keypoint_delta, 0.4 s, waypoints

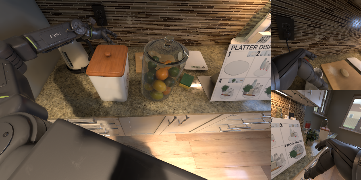R 701 324 144, 2 84 54, 91 -23 34, 74, tips 12 -4 105, 20 82 105, 5 83 105, -8 34 55, -18 32 50. L -126 336 593, 79 61 -4, -1 -4 -100, 80, tips 12 7 104, 20 -86 105, 5 -85 106, -8 -34 55, -18 -32 50. Base. Head 20 55. Camera 529, 0 82 57, 100 0 0

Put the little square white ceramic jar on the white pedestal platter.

R500500500t500500500i500500500m500500500r500500500l500501499 L463534505509496517503487509t500500501i500500500m500500500r500500499l500500500 B500500500
